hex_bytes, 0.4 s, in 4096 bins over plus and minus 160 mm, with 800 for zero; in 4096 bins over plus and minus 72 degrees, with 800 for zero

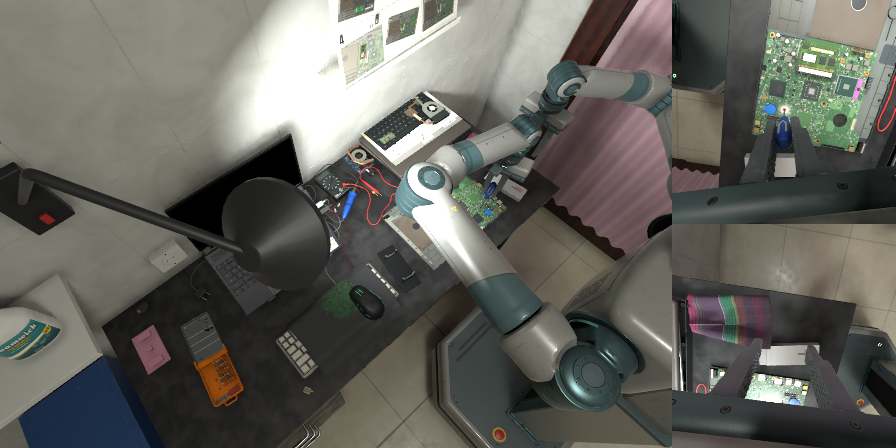R 544 984 785, -1 100 -1, 64 0 -77, 60. L 415 1017 644, 0 100 -1, -85 0 53, 19. Base. Camera 1131, -5 88 47, 100 5 0

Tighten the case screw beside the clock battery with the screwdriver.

6977D880F8026067FB91C7FA80474480280178AFFF800800800
